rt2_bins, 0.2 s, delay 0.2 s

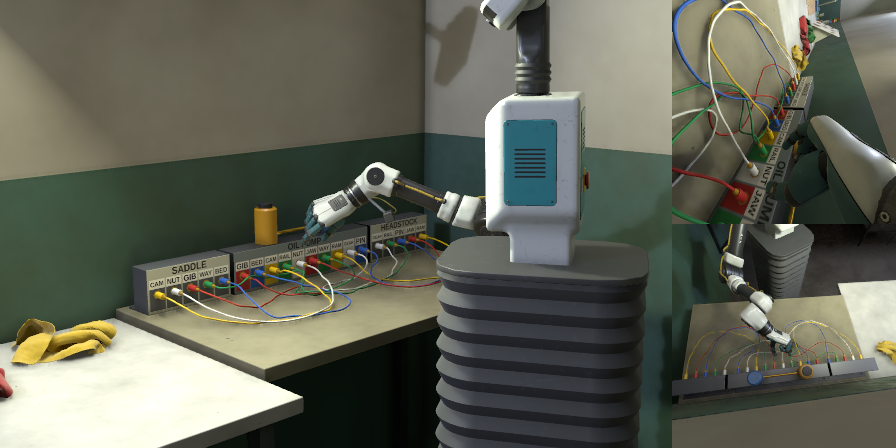R 567 -419 940, 58 -33 -75, 50 87 1, 32, tips 15 15 125, 15 80 126, 6 44 74, -10 40 65, -22 39 58. Base. Camera -166 1759 1442, 29 -94 -20, -96 -30 -1

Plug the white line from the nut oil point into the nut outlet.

0 108 139 144 127 128 128 169 128 128 128 128 128 128 128 128 128 128 128 128 128 128 128 128 128 128
